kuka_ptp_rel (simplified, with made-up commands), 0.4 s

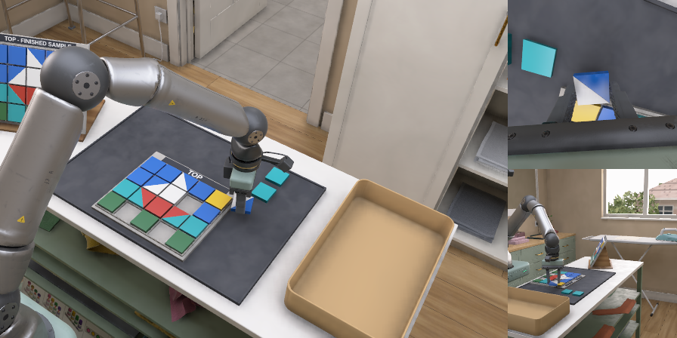R joints -5 40 -31 94 24 53 33, 572 -160 918, 1 0 -100, -93 -38 -1, 45. Torso joints 508. Base. Camera -135 -557 1818, 63 33 -70, 53 -85 7

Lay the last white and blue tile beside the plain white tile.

PTP_REL {A1 -1.05, A2 -6.76, A3 7.55, A4 8.62, A5 -7.15, A6 -5.28, A7 -23.36}
GRIP(39.3)
